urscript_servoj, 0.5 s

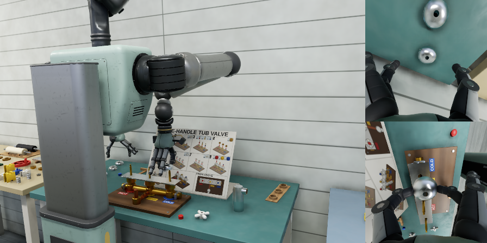R joints 97 18 -114 133 -70 -7 23, 300 -82 151, -6 -4 -100, -100 0 6, 44, tips 0 -33 134, 23 87 141, 0 28 135, -23 87 142. L joints 82 34 -120 40 -60 22 36, 642 450 62, 2 -3 -100, -38 93 -3, 114, tips 0 67 146, 23 -102 129, 0 -64 147, -23 -102 129. Torso joints 824. Base. Camera -732 -697 545, 88 45 -17, 45 -89 -4
servoj([1.6861, 0.3142, -1.9950, 2.3293, -1.2213, -0.1153, 0.3929]) # right
rq_move(166) # right
set_thumb([0.000, -0.033, 0.134]) # right
set_index([0.023, 0.087, 0.141]) # right
set_middle([0.000, 0.028, 0.135]) # right
set_ring([-0.023, 0.087, 0.142]) # right
servoj([1.4376, 0.6008, -2.0861, 0.7025, -1.0497, 0.3801, 0.6212]) # left
rq_move(25) # left
set_thumb([0.000, 0.067, 0.146]) # left
set_index([0.023, -0.102, 0.129]) # left
set_middle([0.000, -0.064, 0.147]) # left
set_ring([-0.023, -0.102, 0.129]) # left
set_torso([0.824])
set_base([0.000, 0.000, 0.0000])

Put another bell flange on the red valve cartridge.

servoj([1.6728, 0.3405, -2.0117, 2.2941, -1.2087, -0.1299, 0.3308]) # right
rq_move(196) # right
set_thumb([0.000, -0.017, 0.128]) # right
set_index([0.023, 0.087, 0.142]) # right
set_middle([0.000, 0.006, 0.126]) # right
set_ring([-0.023, 0.089, 0.140]) # right
servoj([1.4381, 0.6021, -2.0856, 0.7045, -1.0496, 0.3793, 0.6212]) # left
rq_move(90) # left
set_thumb([0.000, 0.053, 0.145]) # left
set_index([0.023, -0.102, 0.130]) # left
set_middle([0.000, -0.044, 0.145]) # left
set_ring([-0.023, -0.103, 0.129]) # left
